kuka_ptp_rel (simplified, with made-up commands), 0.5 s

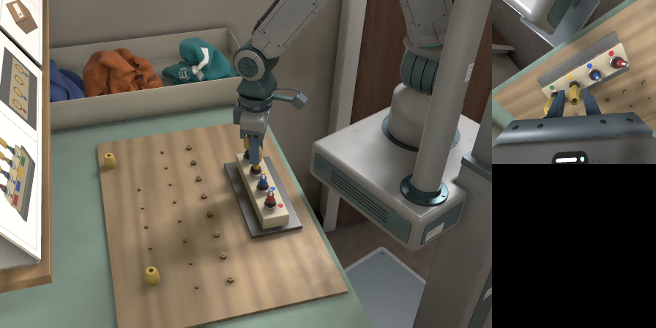R joints -103 28 -47 132 38 34 164, 225 325 111, -1 -1 -100, -68 73 0, 34. Torso joints 517. Base. Camera -544 916 867, 63 -46 -63, -59 -81 0

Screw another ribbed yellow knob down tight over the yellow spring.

PTP_REL {A1 3.29, A2 -1.54, A3 3.91, A4 -0.15, A5 -3.82, A6 -0.99, A7 -12.21}
GRIP(33.3)
